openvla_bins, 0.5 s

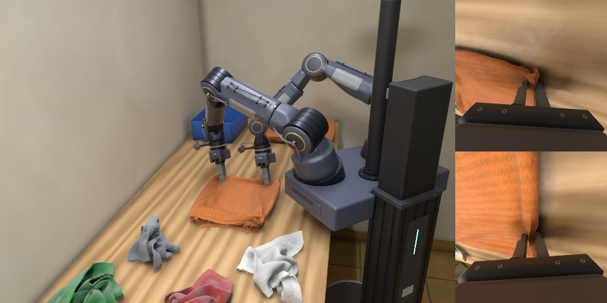R 159 122 1617, 16 98 8, 28 -12 95, 17. L -19 108 1669, 17 98 8, 28 -12 95, 17. Base. Camera 809, -5 -91 -41

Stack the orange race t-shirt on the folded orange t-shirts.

127 129 126 105 127 135 13 127 128 126 105 126 136 13 128 128 128
